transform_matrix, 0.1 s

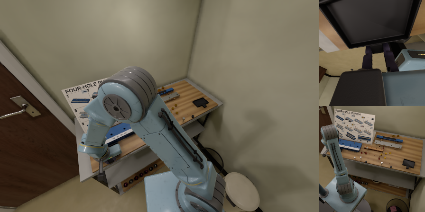R 276 379 35, -1 0 -100, 30 -95 0, 23. Head -12 45. Camera 20 168 642, 69 -14 -71, -20 -98 0
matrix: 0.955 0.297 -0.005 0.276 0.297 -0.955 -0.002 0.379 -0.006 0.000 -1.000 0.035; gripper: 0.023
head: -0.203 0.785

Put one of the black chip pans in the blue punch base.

matrix: 0.955 0.297 -0.004 0.279 0.297 -0.955 -0.002 0.380 -0.005 0.001 -1.000 0.033; gripper: 0.000
head: -0.202 0.786
